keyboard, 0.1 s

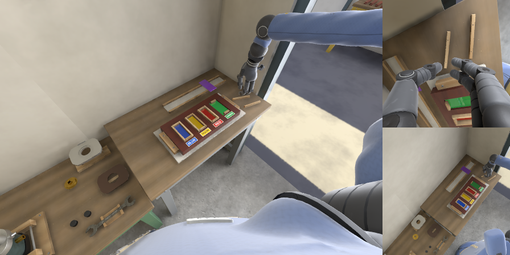R 299 651 769, -4 99 11, 26 11 -96, 19, tips 0 -21 176, 15 21 178, -15 20 178. Base. Head -13 53. Camera 742, 0 80 60, 100 0 0

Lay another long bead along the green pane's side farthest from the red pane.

> d3 f5 w2 x1
